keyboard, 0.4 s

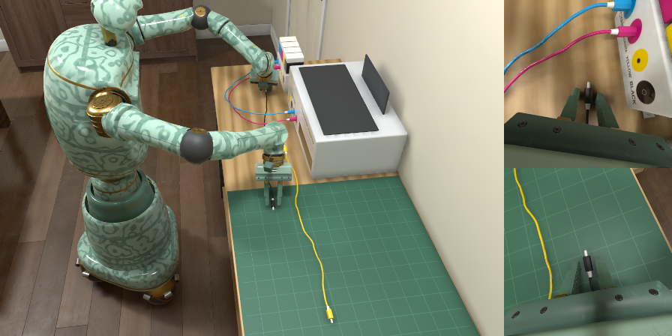R 67 1080 971, 0 87 -50, -100 0 -1, 27. L 57 1080 1604, 8 86 50, 99 0 -16, 30. Base. Camera 1935, 0 69 72, 100 0 0

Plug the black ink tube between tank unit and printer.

R> a1 x27 L> q1 x29
